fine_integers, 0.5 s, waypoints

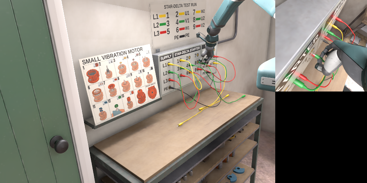R 647 -239 1113, 29 49 -82, 5 -86 -50, 0, tips 20 35 106, 19 56 109, 7 45 62. Camera -183 1025 1472, 72 -61 -33, -66 -74 -9
64656,-23896,111303,-25815,419,-4060,48,2016,3532,10594,1925,5639,10871,655,4519,6230

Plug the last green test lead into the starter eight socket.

65089,-24182,111639,-25823,419,-4075,0,2066,4537,10093,2035,4623,10246,658,4440,6284
